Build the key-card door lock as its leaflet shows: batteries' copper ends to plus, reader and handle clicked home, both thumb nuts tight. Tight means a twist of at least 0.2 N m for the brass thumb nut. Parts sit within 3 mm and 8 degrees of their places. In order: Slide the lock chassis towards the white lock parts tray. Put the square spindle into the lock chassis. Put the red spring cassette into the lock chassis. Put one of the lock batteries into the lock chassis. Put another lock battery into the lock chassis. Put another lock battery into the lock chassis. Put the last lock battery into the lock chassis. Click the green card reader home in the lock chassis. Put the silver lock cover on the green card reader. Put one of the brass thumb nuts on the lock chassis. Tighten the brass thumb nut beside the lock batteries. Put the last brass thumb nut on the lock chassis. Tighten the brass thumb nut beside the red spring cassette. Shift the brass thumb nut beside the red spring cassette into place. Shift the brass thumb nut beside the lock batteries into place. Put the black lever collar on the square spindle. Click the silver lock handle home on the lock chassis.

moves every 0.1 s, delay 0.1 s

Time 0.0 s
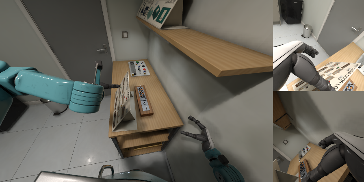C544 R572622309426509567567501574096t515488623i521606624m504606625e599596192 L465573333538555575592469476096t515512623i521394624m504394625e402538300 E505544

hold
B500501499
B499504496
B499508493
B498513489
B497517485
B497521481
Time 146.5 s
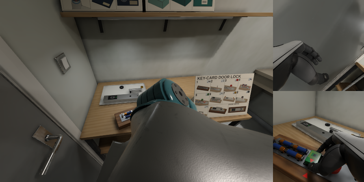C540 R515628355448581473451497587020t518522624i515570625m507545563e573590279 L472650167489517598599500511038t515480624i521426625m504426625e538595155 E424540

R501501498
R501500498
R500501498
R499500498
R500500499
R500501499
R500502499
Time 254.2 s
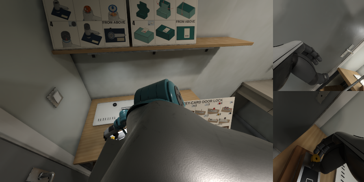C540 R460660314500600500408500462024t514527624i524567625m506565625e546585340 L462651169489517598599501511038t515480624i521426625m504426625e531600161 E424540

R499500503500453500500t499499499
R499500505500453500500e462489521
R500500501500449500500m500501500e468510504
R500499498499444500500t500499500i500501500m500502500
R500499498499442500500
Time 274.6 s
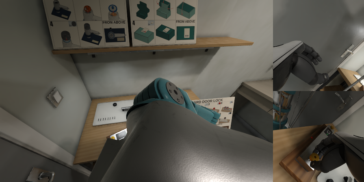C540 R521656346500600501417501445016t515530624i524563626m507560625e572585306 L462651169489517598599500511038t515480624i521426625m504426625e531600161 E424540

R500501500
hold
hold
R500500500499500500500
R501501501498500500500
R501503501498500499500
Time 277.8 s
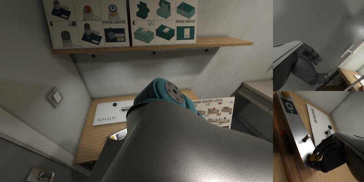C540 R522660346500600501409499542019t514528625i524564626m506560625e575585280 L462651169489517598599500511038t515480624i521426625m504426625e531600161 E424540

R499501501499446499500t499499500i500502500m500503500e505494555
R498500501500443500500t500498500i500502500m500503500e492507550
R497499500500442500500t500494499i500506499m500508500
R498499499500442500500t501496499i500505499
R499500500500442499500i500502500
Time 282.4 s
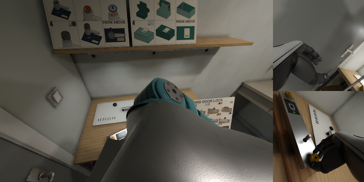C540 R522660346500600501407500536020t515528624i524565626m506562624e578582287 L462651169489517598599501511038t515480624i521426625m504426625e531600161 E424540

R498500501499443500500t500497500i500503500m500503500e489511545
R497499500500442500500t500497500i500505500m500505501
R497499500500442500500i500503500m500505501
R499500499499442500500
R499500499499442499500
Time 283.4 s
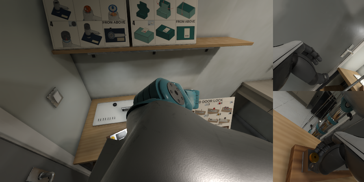C540 R521660345499600500512500401029t515525624i523569625m506569625e561577334 L462651169489517598599500511038t515480624i521426625m504426625e531600161 E424540

R500500498500443500500e479483530
R501501499500453500500
R500501500500475500500
hold
hold
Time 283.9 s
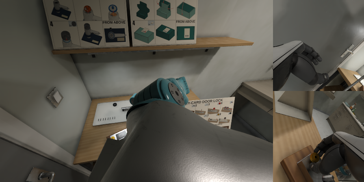C540 R521661345500600499576500436029t515525624i523569625m506569625e554572343 L463651169489517598599500511038t515480624i521426625m504426625e531600161 E424540

hold
R500500500500502500500t500502500i500499500m500498500
R500500500500505500500t500505500i500496500m500496500
R500500500500512500500
R500500501500521500500t500505500i500496500m500496500
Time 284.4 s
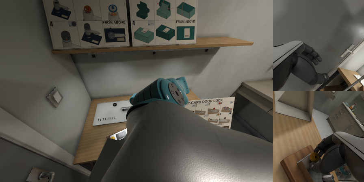C540 R521660345500600499573500432024t515527624i523567625m506566625e555573343 L462651169489517598599500511038t515480624i521426625m504426625e531600161 E424540

R500500501500535500500t500501500i500501500m501500500
R499500501500548500500t501506498i500498499m500498499
R500500501500555500500t501511496i499495498m500496498
R500500501500557500500t501514496i499493499m500494498
R501500501500557500500
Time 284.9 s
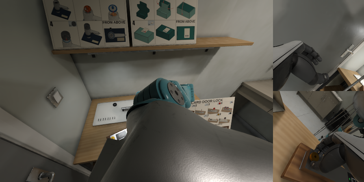C540 R520660345500600500495500400017t514531623i523565625m506561624e563578331 L462651169489518598599500511038t515480624i521426625m504426625e531600161 E424540

R501500501500557500500t503513496i499493498m500497499
R501500500500557500500t504514496i499492498m500497499
R501500500500556500500
R501500500500556500500e512517439
R501500499500557500500i499492498
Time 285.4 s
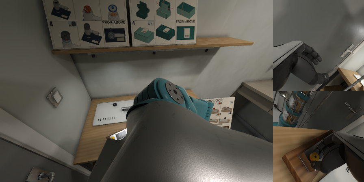C540 R521660346500600499417500444016t514532624i524565625m506560623e573584306 L462651169489518598599501511038t515480624i521426625m504426625e531600161 E424540

R501500499501557500500e505508438
R501500499501556500500
R501500498501556500500
R501500498501553500500e493503450
R499499499501534501500e496499471
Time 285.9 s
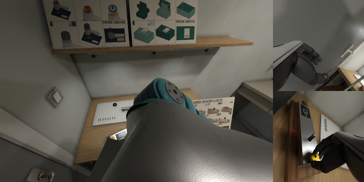C540 R522661346500600500409501541015t514532623i524565625m506560623e573587277 L462651169489518598599501511038t515480624i521426625m504426625e531600161 E424540

R498499499501513501500t505513496i498491497
hold
hold
hold
R498499500500491500500t503507498i499495499m500499500
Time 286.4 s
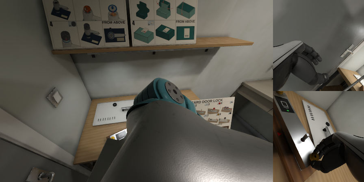C540 R522661346500600500419500559015t514532624i524565625m506560623e572587274 L462651169489517598599501511038t515480624i521426625m504426625e531600161 E424540

R497499500500480500500t500501500i500499500m500499500
R497499500500464500500t500499500i500501500m500501500e517483544
R497499499500450500500t499499500i500502500m500502500e510488553
R497499499500443500500t500499500i500502500m500503500e495505548
R497499499500442500500t500498500i500503500m500503500e486512546
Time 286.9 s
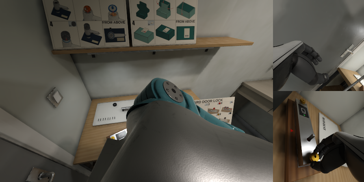C540 R522660346500600500400500506019t514530624i524567625m506561624e576583294 L462651169489517598599501511038t515480624i521426625m504426625e531600161 E424540

R497499500500442500500t500497500i500502500m500503500
R498500500500442500500t500498499i500500499
R498500500500442500500i500499500
R499500499500442499500m500502500
R499500499500442499500t500499501i500500501m500503501
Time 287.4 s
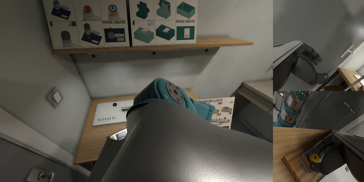C540 R520660346499600500445499417025t514526623i524568625m506565624e568582320 L462651169489517598599500511038t515480624i521426625m504426625e531600161 E424540

R500500499500443499500t501499501m500503501
R500500499500443499500i500501500
R500500499500443500500t501499500m500502500
R500500499500443500500e479482532
R501501498500447500500m500501500
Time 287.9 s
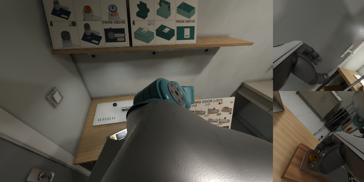C540 R521660345500600499544500410029t515525624i524569625m506568625e557575339 L462651169489517598599500511038t515480624i521426625m504426625e531600161 E424540

R501501499500466500500
R500500500500487500500m500500501
hold
hold
hold
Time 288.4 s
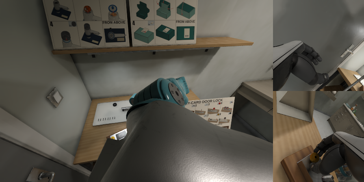C540 R521660345500600500576500436029t515525624i524569625m506569626e554572343 L462651169489517598599501511038t515480624i521426625m504426625e531600161 E424540

R500500500500502500500t500504500i500495500m500494500
R500500500500505500500
R500500500500512500500t500504500i500495500
R500500500500521500500t500504500i500497500
R499501500500535500500t500502499i500498499m500498499
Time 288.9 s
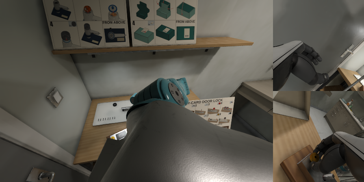C540 R521660345500600499564500423020t515529624i524565626m506563626e556573341 L462651169489517598599500511038t515480624i521426625m504426625e531600161 E424540

R499501501500548500500t501506498i499496498m500497498
R500500502500555500500t502510497i499494498m500495498
R500500502500557500500t502511497m500495498
R501500501500557500500t502512497i499493498
R501500501500557500500i499492498
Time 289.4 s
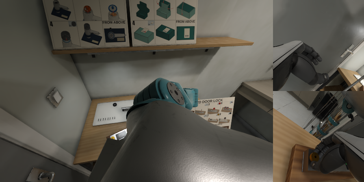C540 R520661346500600499474499403016t514531623i524564625m506559624e566579327 L462651169489518598599500511038t515480624i521426625m504426625e531600161 E424540

R501500501500556500500t503513497i498491498m500496499
R501499501501556500500
R502500500501556500500i498491498e512517438
R502500500501556500500
R501500499500557500500t503511497i499492498e505508439
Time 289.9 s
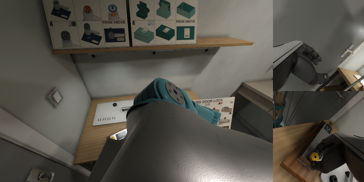C540 R521660346500600500404500471016t514531624i524564626m506559624e574586299 L462651169489518598599500511038t515480624i521426625m504426625e531600161 E424540

R501500499500557500500t503509498i499493498m500498499
R501500498501555500500t503507498i499494498
R501500498501552500500t503505499i499495499m500499500e493503450
R500500499501534501500t503504499m500499500e496499470
R499500499501514501500t503505499i499494499
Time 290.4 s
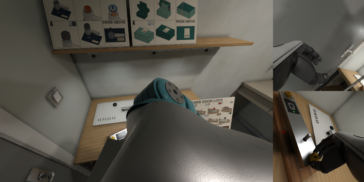C540 R522660346499600500419500559017t515530624i524565626m506560625e572587275 L463651169489517598599500511038t515480624i521426625m504426625e531600162 E424540

R499500499501502500500
Rt502502500i499496499m500501500
R499500499
R499500499500495500500t501502500i499498499m500501500
R499499500500487500500t500501500i500499500m500499500
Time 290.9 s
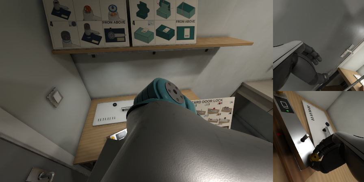C540 R522660346499600501418499557018t515529624i524564626m506561625e573587274 L462651169489517598599500511038t515480624i521426625m504426625e531600161 E424540

R498499500500475500500t500500499i500501500m500499500
R498500500500459499500t500499500i500502500m500501500e515484549
R498500500500447499500t500498500i500503500m500502500e504495553
R498500501500442500500t500497500i500503500m500503500e490510546
R497499500500442501500t500495500i500504500m500508500
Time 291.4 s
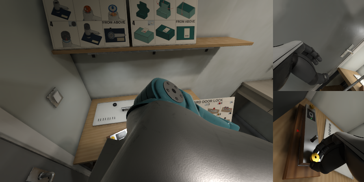C540 R521660346500600501401500487023t515527624i524567626m506563625e576584296 L462651169489517598599501511038t515480624i521426625m504426625e531600161 E424540

R498499499499442500500i500503500m500508500
R499500500500442499500t500499500i500501499m500505500
R499500500500442499500
R499500499500443499500
R499500499500443499500
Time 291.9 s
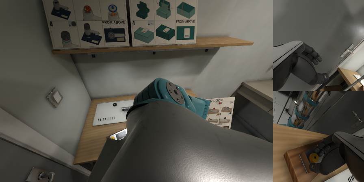C540 R521660345499600500461500408030t515524624i524569625m506569625e568581323 L462651169489517598599500511038t515480624i521426625m504426625e531600161 E424540

R500500499500442500500
R500500499500442500500
R500500499500443499500
R500500499500443499500e479484530
R501501499500454500500
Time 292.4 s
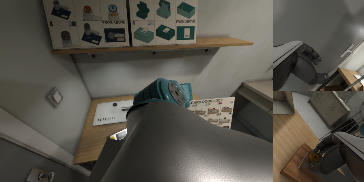C540 R521660345500600500568500426030t515525624i524569625m506569625e556574340 L463651169489517598599500511038t515480624i521426625m504426625e531600161 E424540

R501501499500476500500
R500500499500493500500
hold
hold
R500500500500502500500t500503500i500499500m500498500
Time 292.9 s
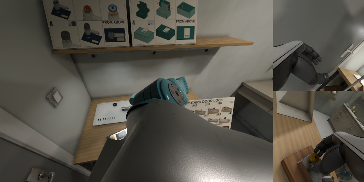C540 R521660345500600500576500436030t515525624i524569625m506569625e554572343 L463650169489517598599500511038t515480624i521426625m504426625e531600161 E424540

R500500500500505500500t500505500i500496500m500496500
R500500500500512500500t500505500m500496500
R500500501500521500500t500504500i500496500m500495500
R500501501500535500500t500499500i500496500
R499501501500548500500t501505499i499499500m500499500
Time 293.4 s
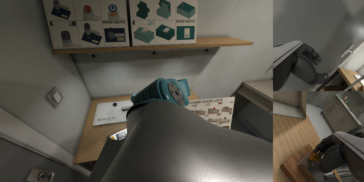C540 R521660345500600500553500415021t515529624i524566625m506564625e557574340 L463650169489517598599500511038t515480624i521426625m504426625e531600161 E424540

R499500501500556500500t501510497i499496499m500497498
R500500502500557501500t502515495i499495498m500496497
R501500502500556501500t502513496i499494498m500496498
R501500501500556500500t503513496i499492498m500496499
R501499500500557500500t503512497i498491498
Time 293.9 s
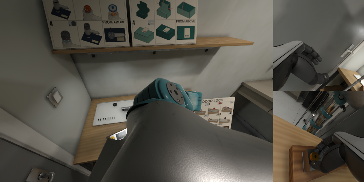C540 R521660346500600500456500410016t514532623i524566625m506561623e568580322 L462650169489518598599501511038t515480624i521426625m504426625e531600161 E424540

R501499500500557500500
R502500500500557500500e511516439
R501500499501556500500t504513496
R501500499501556500500e505508439
R501500499500556500500
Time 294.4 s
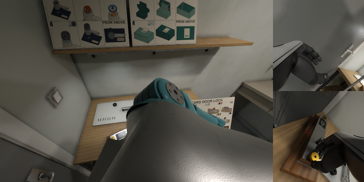C540 R522661347500600500400500502015t514532624i524565625m506560623e574586293 L462651169489518598599501511038t515480624i521426625m504426625e531600161 E424540

R501500499500556500500
R501500498501553500500e493502450
R499499499502534501500e496498470
R498499499501513501500
R498499500501502500500
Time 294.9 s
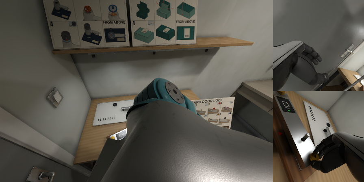C540 R522661346499600500419500559015t514532624i524565625m506560623e572587274 L462651169489517598599501511038t515480624i521426625m504426625e531600161 E424540

Rt503511498m500498500
Rt503512497
R498499500500496500500t502507499i500495499m500499500
R498499500500488500500t500501499i500499500m500500499
R498499500500474500500t500500499i500501500m500501499
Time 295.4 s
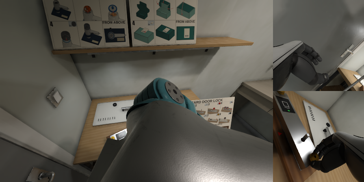C540 R522660346500600501415500553016t514531624i524565626m506560624e574586276 L462651169489517598599501511038t515480624i521426625m504426625e531600161 E424540

R497499500500458500500t500499499i500502500m500502500e515485550
R497500500499447500500t500499500i500503500m500503500e504496552
R498499500500443500500t500499500i500504500m500503500e490510546
R498499501500442500500t500498500m500504500e486509548
R498500500500442500500i500501500
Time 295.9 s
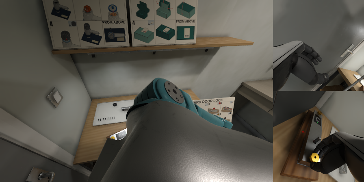C540 R521660346499600501406499467024t514528624i524569626m506564623e574585300 L462651169489517598599500511038t515480624i521426625m504426625e531600161 E424540

R498500500500442499500m500501500
R499500499500442499500t500498500m500502501
R500500499500442499500m500502501
R500500499500442499500t501498500m500503501
R500500499500442499500
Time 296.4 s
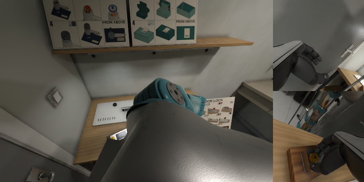C540 R521660346499600500481500402028t514526624i524569626m506567625e565580326 L462651169489517598599500511038t515480624i521426625m504426625e531600161 E424540

R500500498500443499500
R500500498500443499500m500501501
R501500499500443499500e478482532
R501500499499453500500
R500500499499475500500
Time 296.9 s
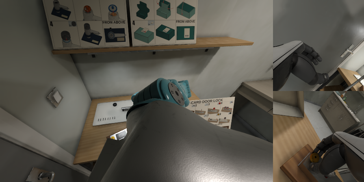C540 R521660345500600500572500431029t515525624i524569626m506569626e555573343 L463651169489517598599500511038t515480624i521426625m504426625e531600161 E424540

hold
R500500500
hold
hold
hold
R500500500500502500500t500503501i500494500m500494500
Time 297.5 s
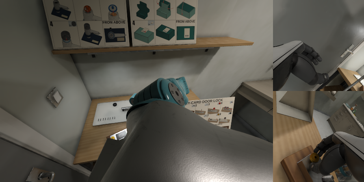C540 R521660345500600499576499435029t515525624i524569626m506569626e554572343 L462651169489517598599500511038t515480624i521426625m504426625e531600161 E424540

R500500500500505500500
R500500501500512500500t500504501i500494500
R500500501500520500500t500501500i500498500m500499500
R499500501500535500500t500504499i499497499m500498499
R499500501500549500500t501509497i499494498m500496498
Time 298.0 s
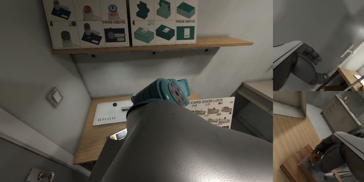C540 R521660345500600499553499415021t515528625i524565626m506563626e557574340 L462651169489517598599500511038t515480624i521426625m504426625e531600161 E424540

R499500501500556500500t501511497i499493498m500495498
R500500502500556500500t502512497i499493498m500495498
R500500502500556500500t502512496i499492497
R500500501501556500500t502514496i498490497m500494498
R501500501501556500500t502513496
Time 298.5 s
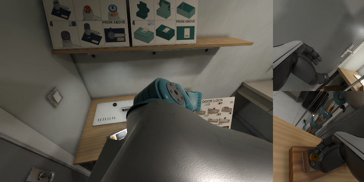C540 R521660346500600500456500410016t514531624i524564625m506561624e568580322 L462651169489517598599500511038t515480624i521426625m504426625e531600161 E424540

R501500501500557500500t502510497i498492498m500496498
R501500501500557501500t502508498i499494499m500498499e511516440
R502500501500556500500
R502500500500556500500
R502500500500556500500t502507499
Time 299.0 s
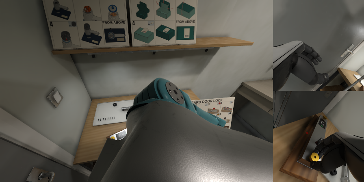C540 R521661346500600500400500491017t515530624i524564626m507561624e574587293 L462651169489517598599500511038t515480624i521426625m504426625e531600161 E424540

R502500499501556500500
R501500499501553500500t502508498e494501452
R500500500500534501500t501507498i499494498
R500500500500513501500t501505499i499495499m499499500e500498491
Rt502503499i499497499m499500500
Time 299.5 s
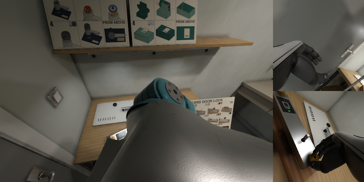C540 R522660346499600500419499559017t515530624i524563626m507561624e572588274 L462651169489517598599500511038t515480624i521426625m504426625e531600162 E424540

hold
R500500500500500500500
hold
Rt502507499i499496499m500498500
R500500500500496500500t501504500i500498500m500499500
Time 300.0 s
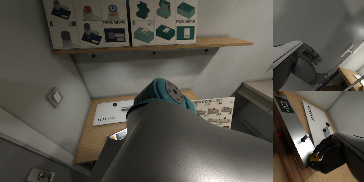C540 R522660346499600500419499559018t515529624i524564626m506561625e572587274 L462651169489517598599500511038t515480624i521426625m504426625e531600161 E424540

R499499500500488500500t500501500i500499500m500501500
R499499501500475500500t500499500i500501500
R499500501500458500500t500498500i500502500m500502500e515485548
R499500500500447499500t500498500i500503500m500503500e504495552
R498500500500443500500t500497500i500502500m500504500e490510546
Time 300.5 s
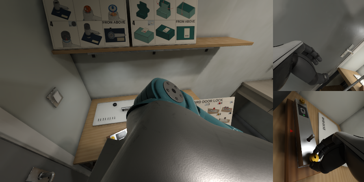C540 R522660346500600501400500507022t515527625i524567626m506563625e577582291 L462651169489517598599501511038t515480624i521426625m504426625e531600161 E424540

R497499500499442500500t500497499i500503499m500504500e485510548
R497499500499442500500m500504500
R499500500500442499500t500499500m500503501
R499500499500442499500m500503500
R499500498500443499500
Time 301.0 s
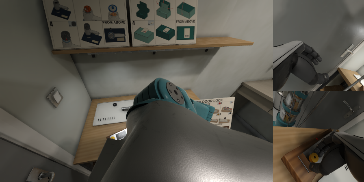C540 R521660346499600500443500418029t515525624i524570625m506568625e569583317 L462651169489517598599501511038t515480624i521426625m504426625e531600161 E424540

R499500499500443499500
R500500499499442499500m501500500
R500500499499442499500
R501500499500443500500e480484533
R501500498500443500500
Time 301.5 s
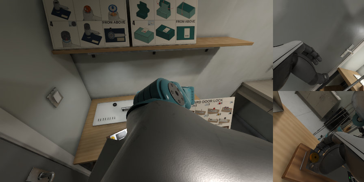C540 R521660345500600500552500415030t515525624i524570625m507569625e559576337 L462651169489517598599500511038t515480624i521426625m504426625e531600161 E424540

R501500498500454500500
R500500499500476500500
R500500500500493500500
hold
hold
